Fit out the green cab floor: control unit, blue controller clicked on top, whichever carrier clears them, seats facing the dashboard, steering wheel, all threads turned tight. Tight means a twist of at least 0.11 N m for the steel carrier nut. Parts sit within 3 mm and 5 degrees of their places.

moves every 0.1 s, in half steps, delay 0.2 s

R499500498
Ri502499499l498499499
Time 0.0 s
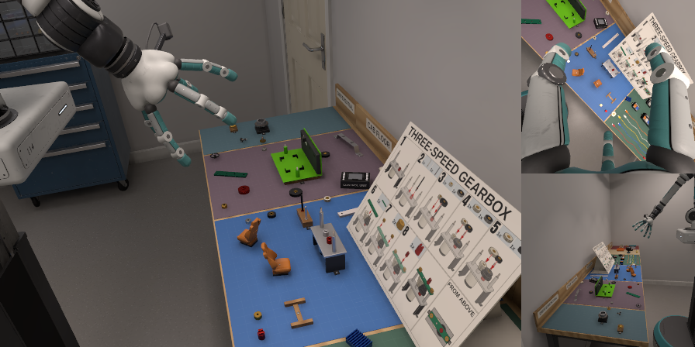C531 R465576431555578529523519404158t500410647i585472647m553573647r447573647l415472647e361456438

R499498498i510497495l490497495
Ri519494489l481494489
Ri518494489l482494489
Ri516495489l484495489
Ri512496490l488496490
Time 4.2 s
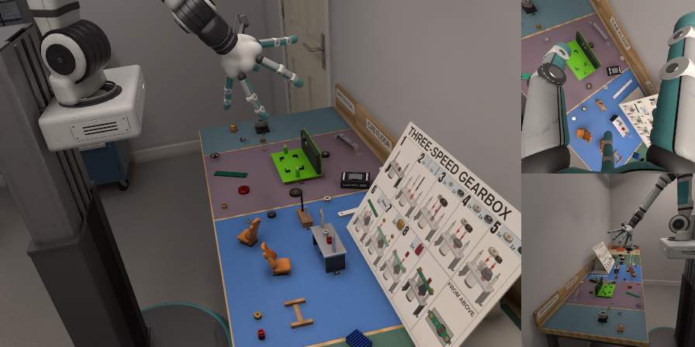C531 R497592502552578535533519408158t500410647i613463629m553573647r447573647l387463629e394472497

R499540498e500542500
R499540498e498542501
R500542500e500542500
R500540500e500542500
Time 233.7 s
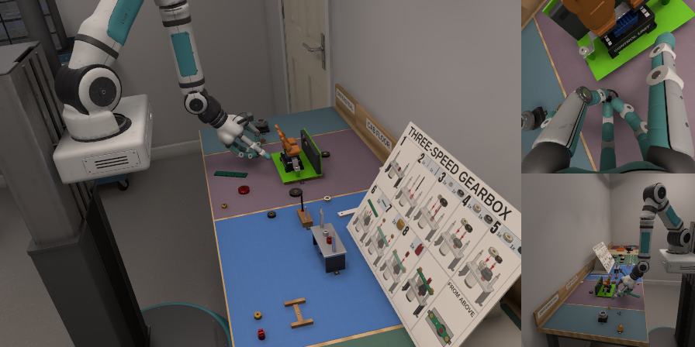C531 R482666562564576511425564486009t500487647i598468642m507510646r493509647l406469643e433517545

R519504495505500481500
R516504496504500481500
R511504496502500484500
R506502498503500486500
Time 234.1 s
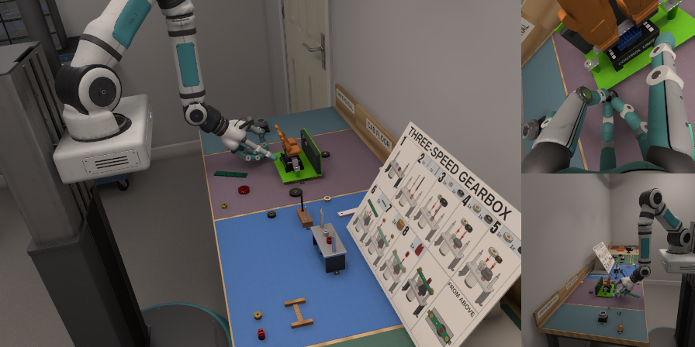C531 R487667562575565514436576489009t500487647i598468642m507510646r493509647l406469643e437524550

R501500497503500490500
hold
hold
hold
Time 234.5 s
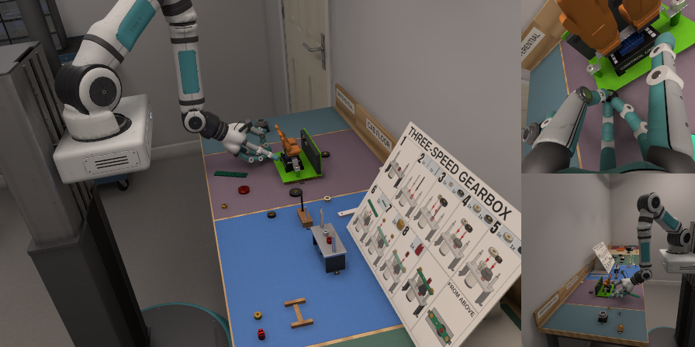C531 R488667562578561514440580490009t500487647i598468642m507510646r493509647l406469643e438528553

R504504499
R507510497
R507510497
R504506499
R502502499
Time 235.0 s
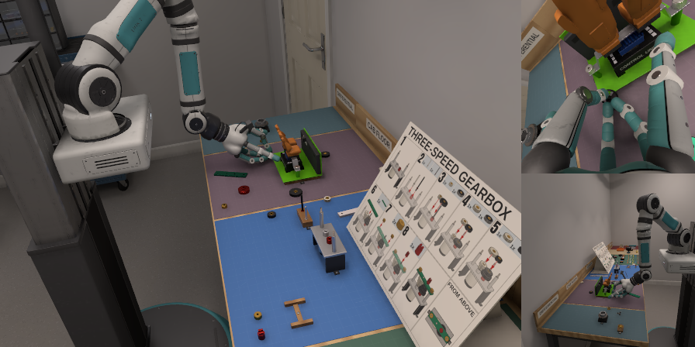C531 R489669562578561514440579490009t500487647i598468642m507510646r493509647l406469643e440529553

Rt500506497i504499498m498498499r502497498
Rt500502499i501500499m499499500r501499500
R499496498t500499500i499500500m500501500r500501500
R499494498i498501501
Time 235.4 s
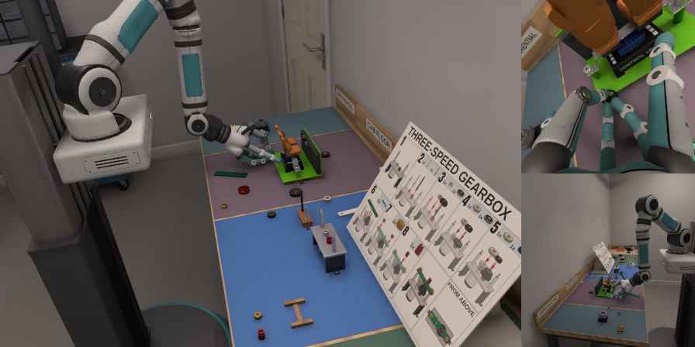C531 R489670562578561514440579490009t500487647i599468641m508510647r493509647l406469643e441530553

R499494498t500501500i497501502m500500499r500499500
R501494497t500499500i501500500m501501500r499501500l495499498
Rt500499500i508497494m501502500r499502500l489497493
R502496499t500495500i511496492m503505501r497505500l486496490
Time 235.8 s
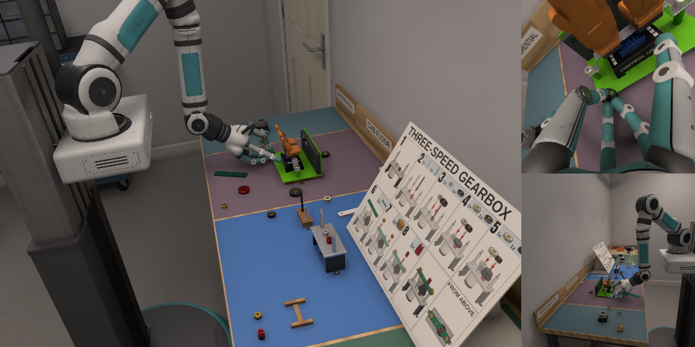C531 R490669562578561514440580490010t500487647i597469642m508511646r492510647l405469642e440529552

R502496499t500499499i510497492m501501500r499502500l488496491
R502496499t500497499m503503500r498503500l491497493
R501496497t500495500i504499497m504505500r497505500l494498495
Rt500491500i504499497m506508500r494508500
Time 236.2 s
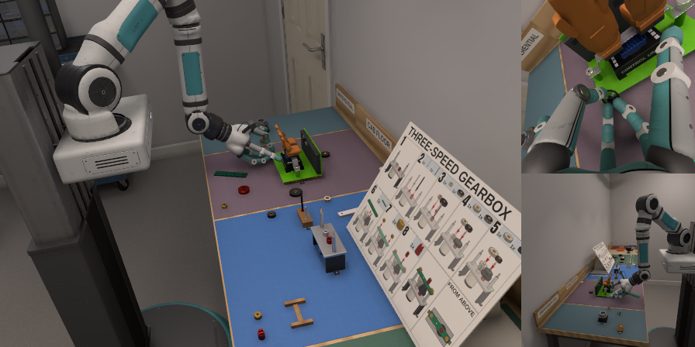C531 R490668562578561514440579490016t500484647i606466636m510514647r491513647l392465633e440529552

R501498497t500491500i504499497l498499498
Ri504499496r496505500
Ri504498496
hold
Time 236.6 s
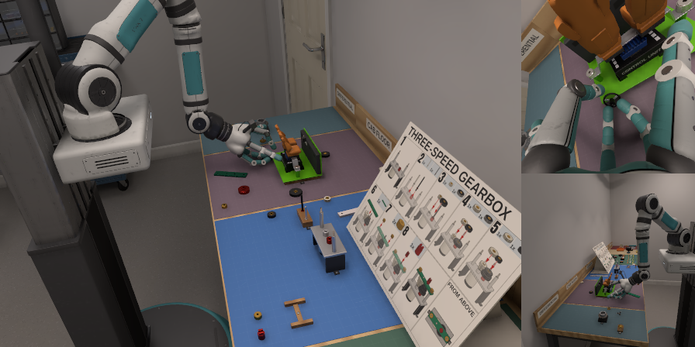C531 R491668562578561514440579490033t500475647i609465633m514520646r486519646l388464630e441528552

Ri502499498
hold
hold
hold
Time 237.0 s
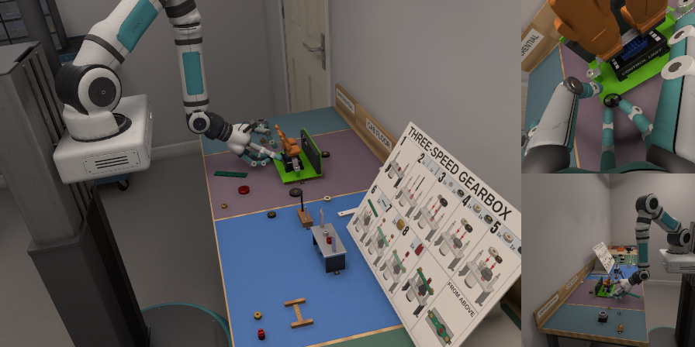C531 R491668562578561514440579490037t500474646i612463630m516521646r485521646l388463629e441528552

R499500498
R502500499
R504498499
R506496498
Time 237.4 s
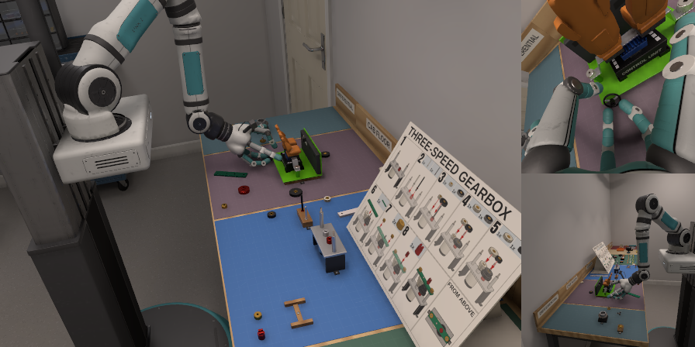C531 R491669562578561514440579490037t500474646i613463629m516521646r485521646l388463629e441529552

R506498498
R504498499
R502498499
R502498499
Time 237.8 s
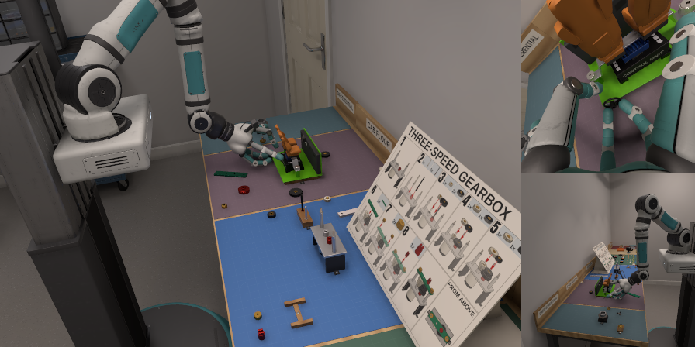C531 R492668562578561514440579490037t500474646i613463629m516521646r485521646l388463629e441529551

hold
Rm500499500
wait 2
R497498499
R496496500t500498500m501501501r498502501
R497496499501500497500m501502501r498503501
R497494497500500496500m501502500r499502500
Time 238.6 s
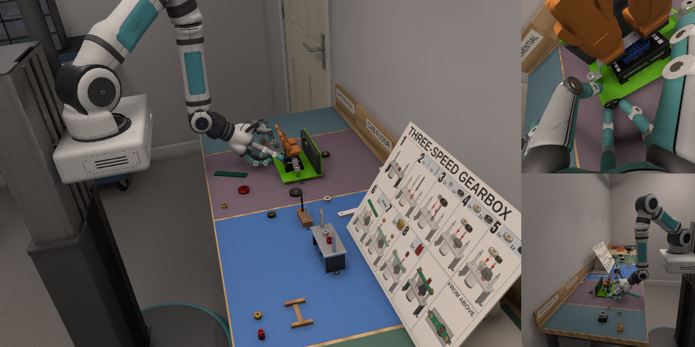C531 R492668562578561514440579490037t500474646i613463629m516521646r485521646l388463629e441528551

R499494496500500496500t500496500m503504500r498503500
R499494498500500496500t500499500m501502499r500501499
R499496498500500496500t500496500m503503500r498503500
R499496498500500496500t500499500m501501500r499501500
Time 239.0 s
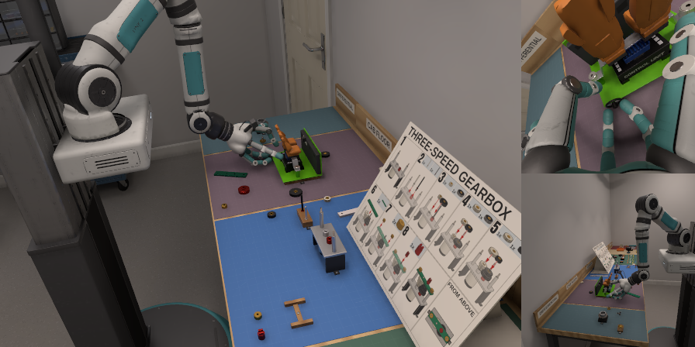C531 R492667562580559514442581490043t500470646i613463629m517524647r483524647l388463629e441529552

R501494497t500495500m503504500r497504500
R501492497501500497500t500498500m501501500r499501500
R501494497502500495500t500495500m503504500r497504500
R502494499t500499500m501501500r499501500
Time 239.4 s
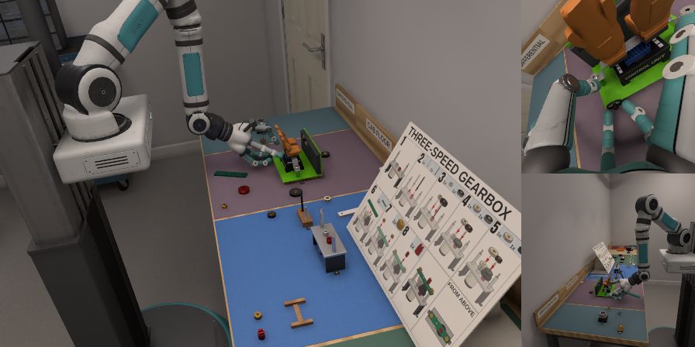C531 R493667562581557514444582490050t500467647i613463629m519526647r481526646l388463629e441529552

R502494499501500497500t500496500m503504500r497504500
R502492499501500497500t500499500m501501500r499502500
R501494497500500496500t500495500m503504500r497504500
R501494497t500493500m504506500r496506500
